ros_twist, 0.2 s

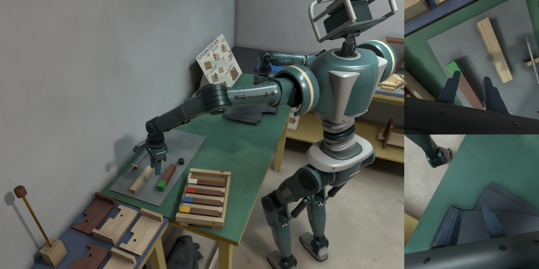R 428 8 141, -19 3 -98, 14 99 0, 40. L 272 704 96, 0 14 -99, 100 -1 0, 40. Base. Camera -663 980 989, 70 -38 -60, -50 -87 -3

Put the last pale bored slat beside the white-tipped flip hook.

right_twist: {linear: {x: 0.000, y: 0.000, z: 0.000}, angular: {x: 0.00, y: 0.00, z: 0.00}}
right_gripper: {position: 0.040}
left_twist: {linear: {x: 0.085, y: 0.108, z: 0.005}, angular: {x: 0.17, y: -0.01, z: 1.07}}
left_gripper: {position: 0.040}
cmd_vel: {linear: {x: 0.000, y: 0.000}, angular: {z: 0.00}}
